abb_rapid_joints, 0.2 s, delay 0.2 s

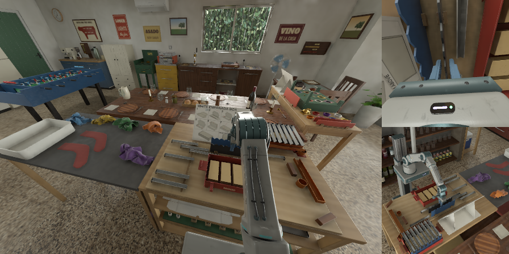R joints -8 51 -13 73 12 59 85, 686 11 81, -2 0 -100, -100 3 2, 20. Torso joints 519. Base. Camera 9 167 726, 79 16 -59, 20 -98 0
MoveAbsJ [-8.3,50.9,-12.9,72.8,12.0,58.6,85.0], vmax, fine, tool0;
g_MoveTo 19.6;
Set_torso [519.4];
Set_base [0.0,0.0,0.0];

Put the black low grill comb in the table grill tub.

g_MoveTo 0.0;
